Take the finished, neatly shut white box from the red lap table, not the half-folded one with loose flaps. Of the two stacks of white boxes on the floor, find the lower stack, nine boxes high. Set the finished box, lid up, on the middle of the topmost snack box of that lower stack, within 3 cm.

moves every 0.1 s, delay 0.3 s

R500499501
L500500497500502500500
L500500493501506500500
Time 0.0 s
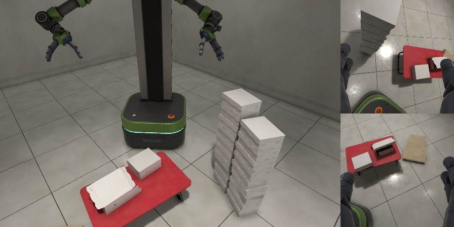C533 R364589510523563426406495467126t500425646i512574647m488574647e399507579 L550591519512572432419468451126t500575645i512426647m488426647e494503587

L499501485502511499500
L497501478503516498500
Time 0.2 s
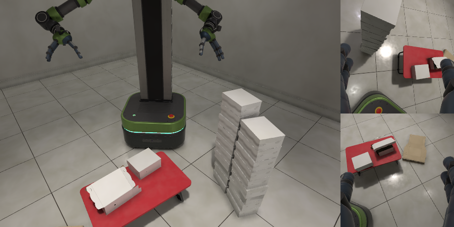C533 R364589510523563426406495467126t500425646i512574647m488574647e399507579 L550591518512572432419468451126t500575645i512426647m488426647e494503587

L494500471503519497500
L492499466504522497500
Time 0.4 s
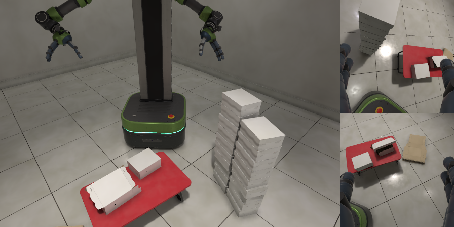C533 R363589510523563426406495467126t500425646i512574647m488574647e399507579 L550591517510573432417469454126t500575645i512426647m488426647e495503588

L488498462504523497500
L484497459504524497500
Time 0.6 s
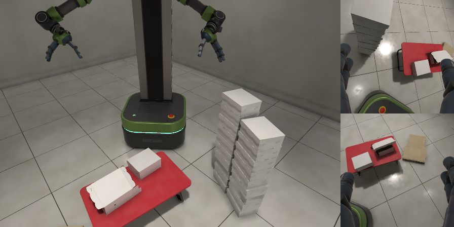C533 R363589510523563426406495467126t500425646i512574647m488574647e399507579 L549591513505574433413471461126t500575645i512426647m488426647e498504588

L479495457504524496500
L475494455503524496500
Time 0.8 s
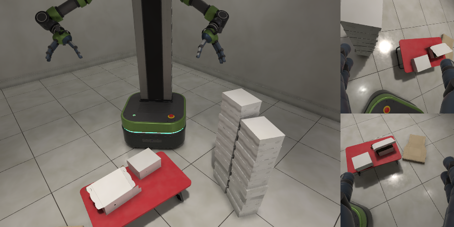C533 R364589510523563426406495467126t500425646i512574647m488574647e399507579 L548591508498576434408473472126t500575645i512426647m488426647e504505589

L470492454503524496500
L465491454503524495500
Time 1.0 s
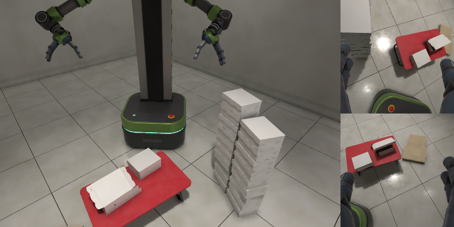C533 R364589510523563426406495467126t500425646i512574647m488574647e399507579 L545591501491577437404476484126t500575645i512426647m488426647e510507587

L459489454502524495500
L454488455502524495500
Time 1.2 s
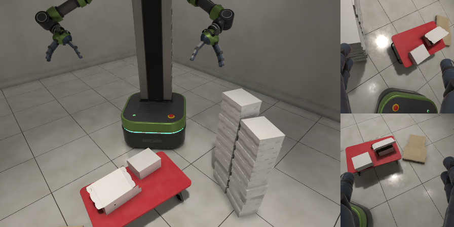C533 R364589510523563426406495467126t500425646i512574647m488574647e399507579 L540590493485579440402479496126t500575645i512426647m488426647e515507585

L449486457502524495500
L444485460501524494500
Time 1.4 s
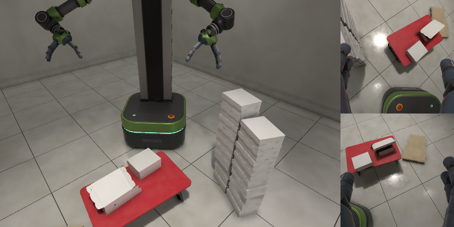C533 R364589510523563426406495467126t500425646i512574647m488574647e399507579 L534588486480581444402481509126t500575645i512426647m488426647e520508580

L440483463501523494500
L438483467500521495500
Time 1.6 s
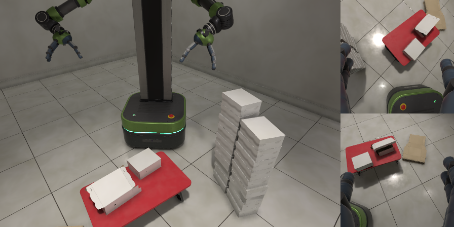C533 R364589510523563426406495467126t500425646i512574647m488574647e399507579 L526587478475582448404484522126t500575645i512426647m488426647e523508575

L436482471500520495500
L435482475499519495500
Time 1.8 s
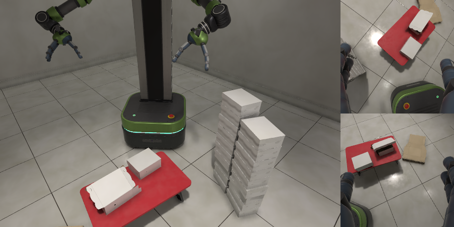C533 R364589510523563426406495467126t500425646i512574647m488574647e399507579 L517584471471583453407488535126t500575645i512426647m488426647e524507569

L434481479499519495500
L433481484499518496500
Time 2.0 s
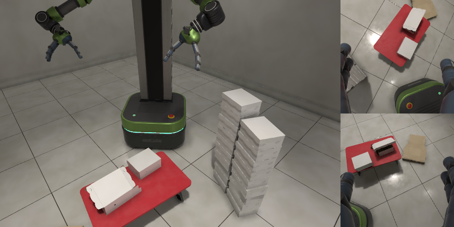C533 R364589510523563426406495467126t500425646i512574647m488574647e399507579 L506582466469584457412491546126t500575645i512426647m488426647e525507563

L436481488499516496500
L440483492499515497500
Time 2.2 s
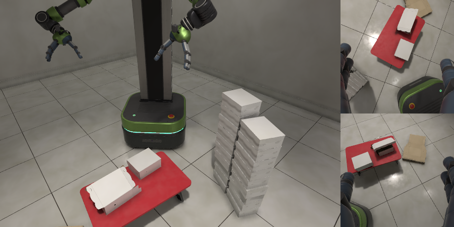C533 R364589510523563426406495467126t500425646i512574647m488574647e399507579 L495579462467585460417494555126t500575645i512426647m488426647e523506558

L448485495499512497500
L456486498499511498500
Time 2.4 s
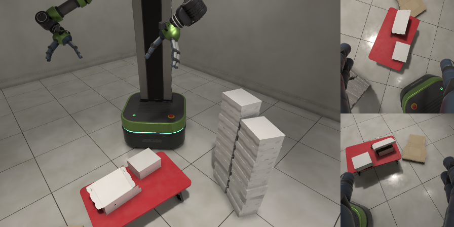C533 R364589510523563426406495467126t500425646i512574647m488574647e399507579 L484576459465586463423496563126t500575645i512426647m488426647e521504553

L469490500499507499500
L483494500
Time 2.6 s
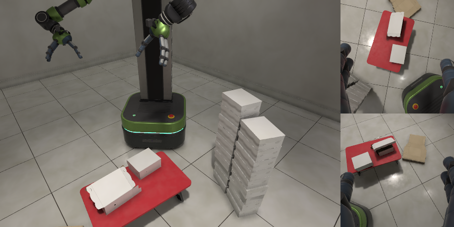C533 R364589510523563426406495467126t500425646i512574647m488574647e399507579 L474573458464587465428498569126t500575645i512426647m488426647e518503549

L494498501
hold
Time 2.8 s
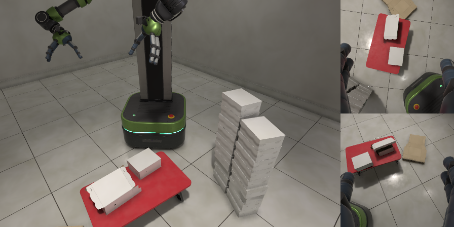C533 R363589510523563426406495467126t500425646i512574647m488574647e399507579 L467571458464587467432500574126t500575645i512426647m488426647e516502546

hold
hold
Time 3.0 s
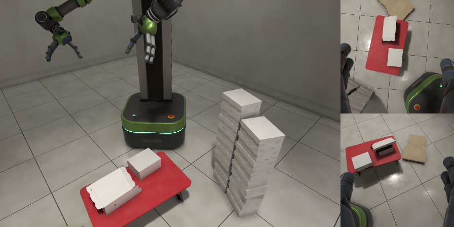C533 R363589510523563426406495467126t500425646i512574647m488574647e399507579 L464570458463587467434500575126t500575645i512426647m488426647e514502545

hold
L501499501
hold
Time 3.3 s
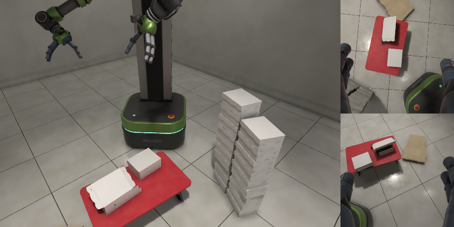C533 R363589510523563426406495467126t500425646i512574647m488574647e399507579 L464570458463587467434500575126t500575645i512426647m488426647e514502545

L502498501
hold
L501499501
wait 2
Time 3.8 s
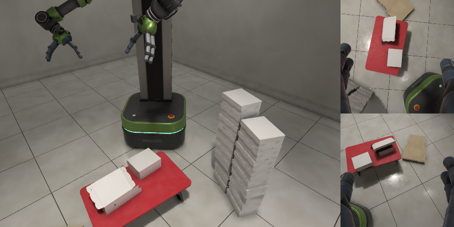C533 R363589510523563426406495467126t500425646i512574647m488574647e399507579 L464570458463587467434500575126t500575645i512426647m488426647e514502545

hold
R501500501 L501500501
R501503501e500503500 L501502501e500503499
R501507501e500507500 L501506501e500507499
R501511500e500512500 L501511501e500511499
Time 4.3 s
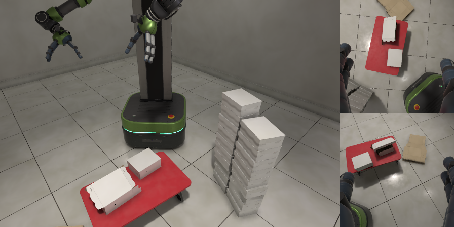C533 R363589510523563426406495467126t500425646i512574647m488574647e399507579 L464570458463587467434500575126t500575645i512426647m488426647e514502545

R500514500e500516500 L501515501e500516499
R500518500e500520500 L501519501e500520499
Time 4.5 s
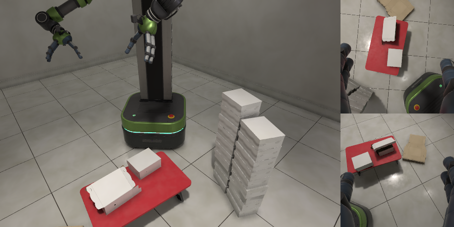C533 R364590510523563426406495467126t500425646i512574647m488574647e399507579 L464571458463587467434500575126t500575645i512426647m488426647e514502545

R500523501e500524500 L500523501e500523499
R501527501e499526499 L500527501e499525498
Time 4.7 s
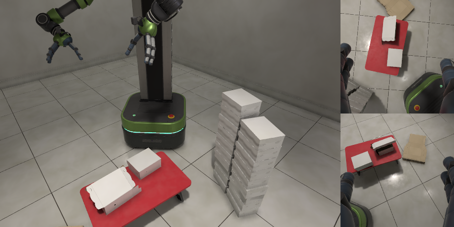C533 R364592510523563426406495467126t500425646i512574647m488574647e399509579 L464573458463587467434500575126t500575645i512426647m488426647e514503545

R501530501e497526498 L500530501e499526497
R500531501e496526498 L501531501e499526497
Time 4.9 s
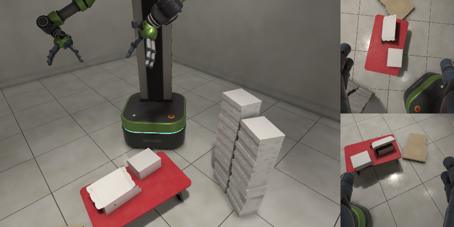C533 R364595510523563426406495467126t500425646i512574647m488574647e399512579 L464576458463587467434500575126t500575645i512426647m488426647e514506545

R500530500e497526498 L501530501e500526497
R500527501e499527499 L501527500e500526498
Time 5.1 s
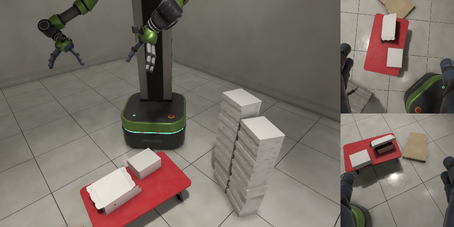C533 R364600510523563426406495467126t500425646i512574647m488574647e399516579 L464581458463587467434500575126t500575645i512426647m488426647e514511545

R501526501e500527500 L501526500e500526498
R501525501e501527500 L501525501e500526499
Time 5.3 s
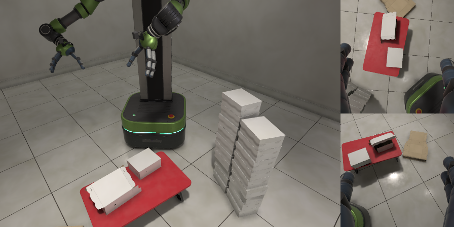C533 R364605510523563426406495467126t500425646i512574647m488574647e399520579 L464586458463587467434500575126t500575645i512426647m488426647e514515545

R501526501e500527500 L500526501e500526499
R501525500e500527500 L500525501e500527499
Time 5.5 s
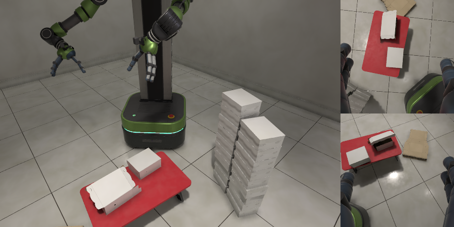C533 R363610510523563426406495467126t500425646i512574647m488574647e398524578 L464591458463587467434500575126t500575645i512426647m488426647e514519545

R501526500e500527500 L500526501e500527499
R500527500e499527499 L501527501e500527498
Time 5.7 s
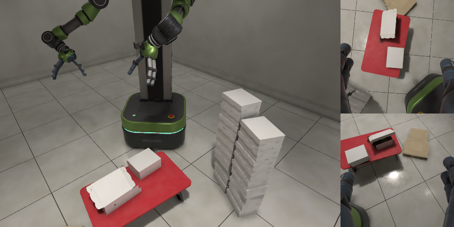C533 R364614510523563426406495467126t500425646i512574647m488574647e398529578 L464595458463587467434500575126t500575645i512426647m488426647e514524544

R500527501e499527500 L501527501e500527499
R500526501e500527500 L501526501e500527499
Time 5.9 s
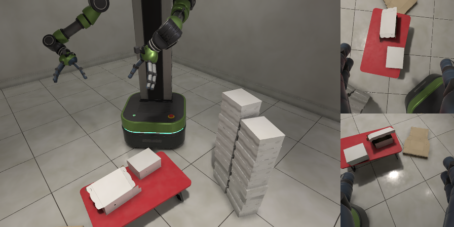C533 R364619510523563426406495467126t500425646i512574647m488574647e398533578 L464600458463587467434500575126t500575645i512426647m488426647e514528545

R501525501e501527501 L500525500e500527499
R501526501e500527500 L500526501e500527498
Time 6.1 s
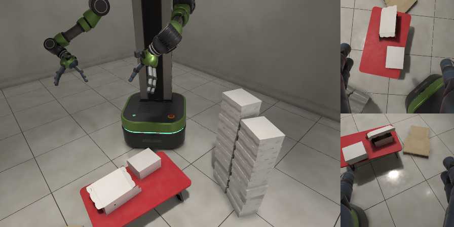C533 R364623510523563426406495467126t500425646i512574647m488574647e398538578 L464604458463587467434500575126t500575645i512426647m488426647e514533545

R501526500e500527500 L500527501e500526498
R500526500e499527500 L501526501e500526499
